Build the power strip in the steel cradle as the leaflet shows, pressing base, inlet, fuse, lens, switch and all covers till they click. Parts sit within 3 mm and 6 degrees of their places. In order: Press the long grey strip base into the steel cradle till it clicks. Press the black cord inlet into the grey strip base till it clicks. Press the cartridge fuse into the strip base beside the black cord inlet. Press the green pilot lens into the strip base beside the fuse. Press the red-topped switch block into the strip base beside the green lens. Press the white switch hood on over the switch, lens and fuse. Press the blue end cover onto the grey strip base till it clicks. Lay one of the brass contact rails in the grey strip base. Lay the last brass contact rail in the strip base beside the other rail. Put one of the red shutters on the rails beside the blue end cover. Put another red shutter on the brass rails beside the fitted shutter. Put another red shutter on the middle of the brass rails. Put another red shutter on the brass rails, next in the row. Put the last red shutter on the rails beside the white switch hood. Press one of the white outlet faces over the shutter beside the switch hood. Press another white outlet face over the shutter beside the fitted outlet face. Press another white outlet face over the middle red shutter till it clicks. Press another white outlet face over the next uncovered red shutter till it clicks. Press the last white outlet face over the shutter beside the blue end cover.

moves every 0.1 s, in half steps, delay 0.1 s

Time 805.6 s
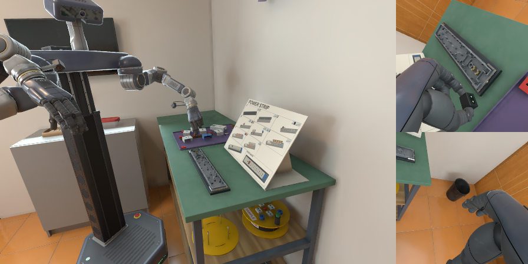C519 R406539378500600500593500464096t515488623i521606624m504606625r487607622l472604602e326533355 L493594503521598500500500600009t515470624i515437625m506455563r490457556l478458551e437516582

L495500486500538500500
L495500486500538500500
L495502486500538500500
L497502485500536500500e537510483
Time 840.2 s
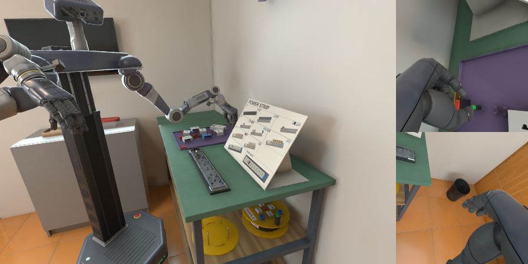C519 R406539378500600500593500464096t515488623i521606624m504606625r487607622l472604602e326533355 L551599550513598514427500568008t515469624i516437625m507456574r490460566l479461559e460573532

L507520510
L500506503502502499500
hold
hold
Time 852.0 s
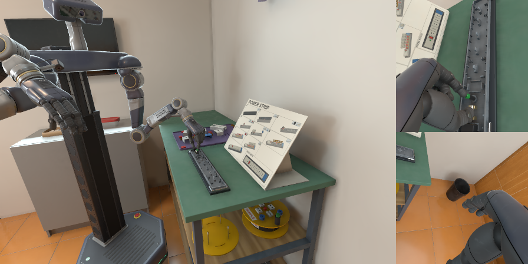C519 R406540378500600500593500464096t515488623i521606624m504606625r487607622l472604602e326533355 L492603477501600500430501572009t515471624i515437625m506457574r490460566l479461560e412593511

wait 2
Li499497501
hold
Li499496501
hold
L495516503
L495504503i499496502
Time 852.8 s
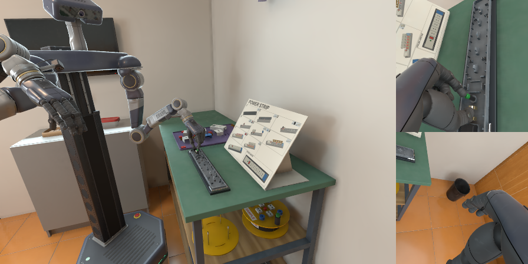C519 R406540378500600500593500464096t515488623i521606624m504606625r487607622l472604602e326533355 L492603477502600499430502572009t515471624i515437624m506456575r490460566l479461560e412593511

L497488507501498504500
L502474516500490503500
L508466529498480504500i500501500
L511472536498474504500i500502499
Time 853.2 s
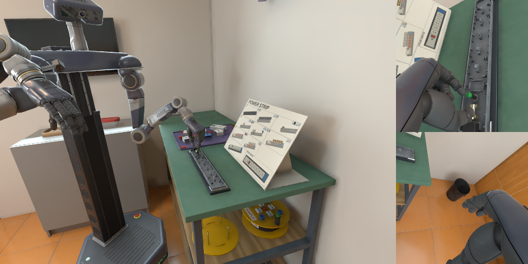C519 R406540378500600500593500464096t515488623i521606624m504606625r487607622l472604602e326533355 L492599479500600499427500568011t515471624i515433626m506456574r490460566l479461560e415593511

L509482537497474502500i500503499
L506492525498484501500
L503498510
L501500502500498500500
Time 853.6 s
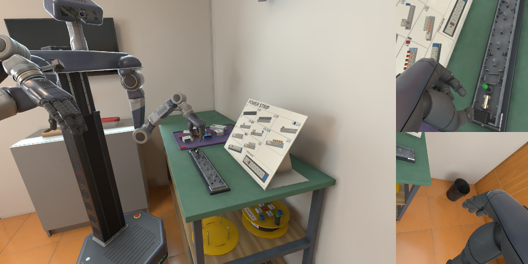C519 R406539378500600500593500464096t515488623i521606624m504606625r487607622l472604602e326533355 L494596485498600497418500557010t515471624i515436625m506457574r490460566l479461560e416593511

hold
hold
L504484519498488501500t500504500i500495500
L511470539497474502500t500510500i500490500
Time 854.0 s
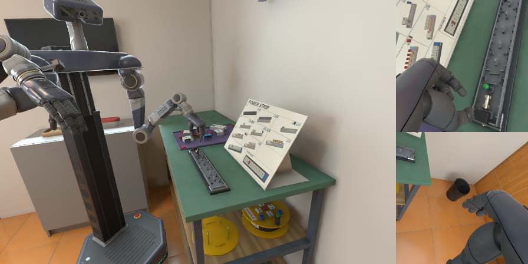C519 R406539378500600500593500464096t515488623i521606624m504606625r487607622l472604602e326533355 L494596485498600498417500556010t515471624i515436625m506457574r490460566l479461560e416593511

L516472550494466502500t500509500
L519484550494464502500
L519492550494464502500
L522494551494464502500
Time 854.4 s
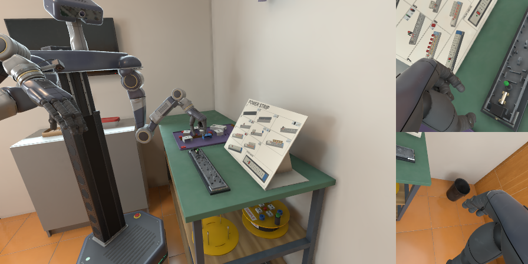C519 R406539378500600500593500464096t515488623i521606624m504606625r487607622l472604602e326533355 L497591494498600493406500535023t515480624i515426626m506457574r490460566l479461560e420593511

L523496550496464501500
L523498550496464501500
L525498549496464501500e513498511
L526498547494464499500e514498510
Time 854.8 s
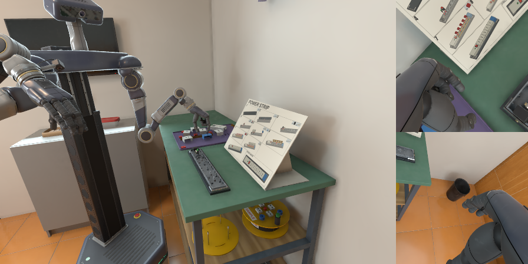C519 R406539378500600500593500464096t515488623i521606624m504606625r487607622l472604602e326533355 L503590506499599488400500505024t515481624i515426626m506457574r490460566l479461560e423592512

L526500547494462499500
L527502545494464499500
L529500544494464499500
L530500542494464499500
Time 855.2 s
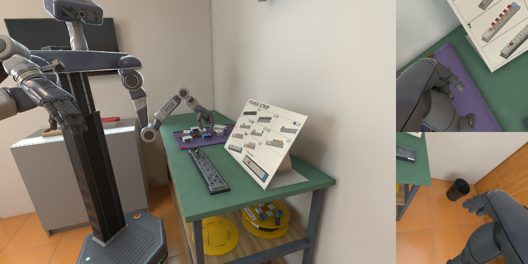C519 R406539378500600500593500464096t515488623i521606624m504606625r487607622l472604602e326533355 L510590516503599484403500478024t515481624i515426626m506457574r490460566l479461560e427592513

L532502541496464498500
L532502541495462496500
L532502541495462496500
L533502540497464495500
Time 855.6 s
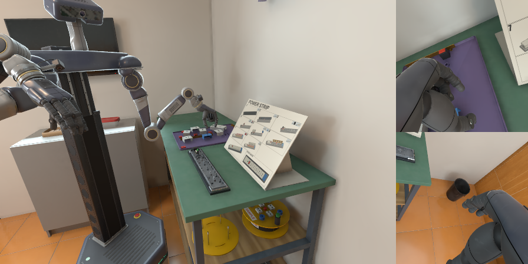C519 R406539378500600500593500464096t515488623i521606624m504606625r487607622l472604602e326533355 L516591523509598482411499454024t515481624i515426626m506457574r490460566l479461560e430591513

L534504537498464497500
L534504537496464498500
L536504536497464495500
L537504535497464495500
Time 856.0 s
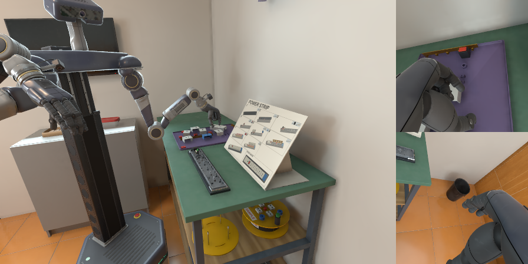C519 R406539378500600500593500464096t515488623i521606624m504606625r487607622l472604602e326533355 L524591532516597482427499432024t515481624i515426626m506457574r490460566l479461560e436590513

L537504535497464495500
L539504534498464494500
L539506531498464494500
L538506529498462494500
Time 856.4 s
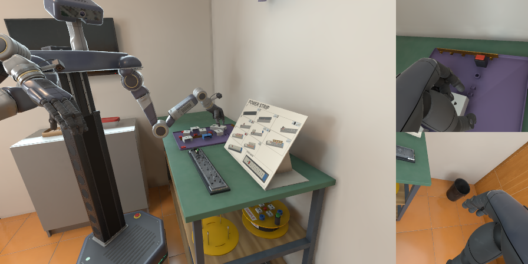C519 R406539378500600500593500464096t515488623i521606624m504606625r487607622l472604602e326533355 L533593539524596485448500415024t515481624i515426626m506457574r490460566l479461560e443587514

L540506528498462494500
L541506527498464494500
L543506526498464494500e541476505
L543508523500464493500
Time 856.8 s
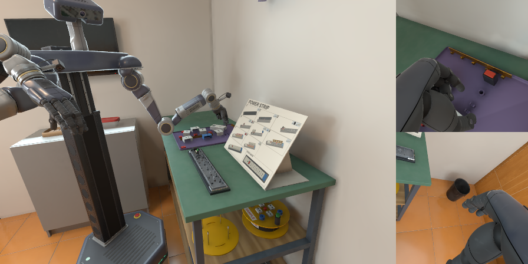C519 R406539378500600500593500464096t515488623i521606624m504606625r487607622l472604602e326533355 L543594545531595491474499404024t515481624i515426626m506457574r490460566l479461560e451583513

L543510523501464494500
L545512522501464494500
L546514519500464493500
L544518518500464493500
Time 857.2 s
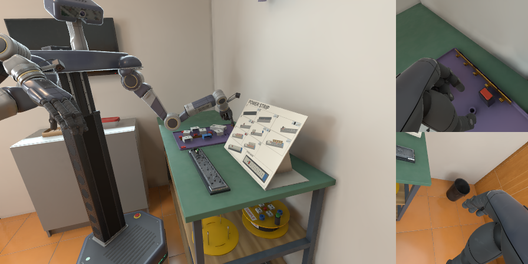C519 R406539378500600500593500464096t515488623i521606624m504606625r487607622l472604602e326533355 L555597551537593502504500400024t515481624i515426626m506457574r490460566l479461560e464574513

L536524513501470494500
L526528509502478496500
L513520505500488497500
hold
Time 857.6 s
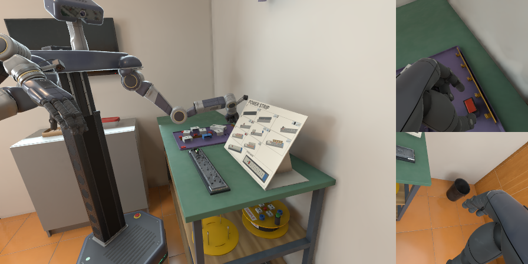C519 R406539378500600500593500464096t515488623i521606624m504606625r487607622l472604602e326533355 L562602554539592509523500403024t515481624i515426626m506457574r490460566l479461560e471568513

hold
L497498500500500500500
hold
L497502500
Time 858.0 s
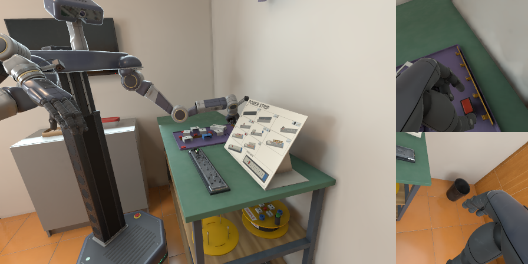C519 R406539378500600500593500464096t515488623i521606624m504606625r487607622l472604602e326533355 L562603554539592510525500403024t515481624i515426626m506457574r490460566l479461560e471567513

L497516500
L497530500
L497530500
L497522500
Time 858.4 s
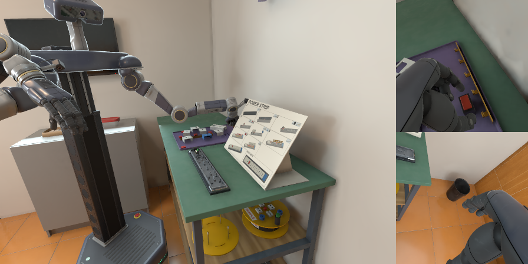C519 R406539378500600500593500464096t515488623i521606624m504606625r487607622l472604602e326533355 L562607554539592510525500403024t515481624i515426626m506457574r490460566l479461560e471567513

L498510501
L498502501
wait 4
L497498500
hold
hold
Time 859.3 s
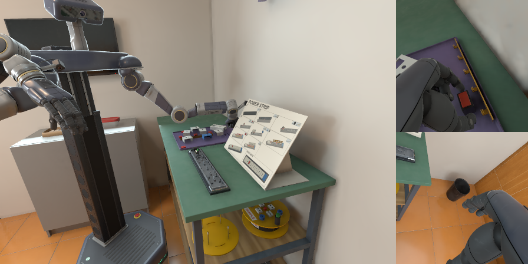C519 R406539378500600500593500464096t515488623i521606624m504606625r487607622l472604602e326533355 L562609554539592510525500403024t515481624i515426626m506457574r490460566l479461560e471568513

hold
Lt500495500i500505500
hold
Li500505500
Lt500496500i500506500
Li500506500
